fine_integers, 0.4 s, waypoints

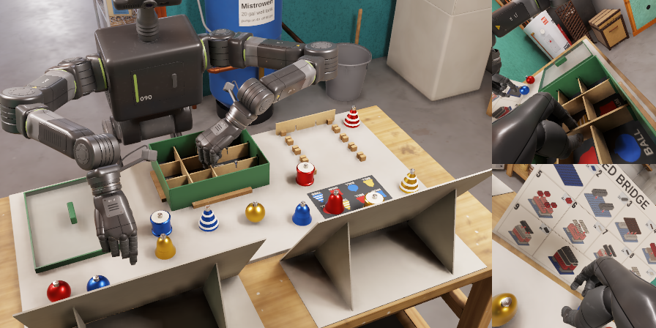R 731 -228 963, 4 0 -100, 100 0 4, 17, tips 15 25 124, 15 69 126, 7 43 74, -10 41 66, -21 39 60. L 466 34 919, -2 -14 -99, -13 98 -14, 0, tips 16 -39 124, 17 -52 126, 6 -45 62, -10 -43 56, -22 -42 51. Base. Camera 1575 -297 1852, -72 28 -63, 37 93 -1
73088,-22845,96260,21961,21994,428,1677,1478,2461,12402,1505,6937,12575,657,4339,7363,-976,4053,6589,-2140,3910,5972,46562,3374,91877,1992,-31022,2205,0,1553,-3895,12412,1678,-5179,12564,615,-4514,6231,-1031,-4292,5624,-2201,-4203,5118,0,0,0

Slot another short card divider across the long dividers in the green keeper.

73093,-22836,96329,21938,21939,481,1643,1473,2456,12403,1498,6912,12570,652,4349,7385,-982,4014,6568,-2084,3913,5908,46643,3368,91688,1999,-31030,2206,24,1544,-3745,12438,1690,-5371,12583,615,-4517,6224,-1043,-4320,5606,-2100,-4025,5199,38,48,-1
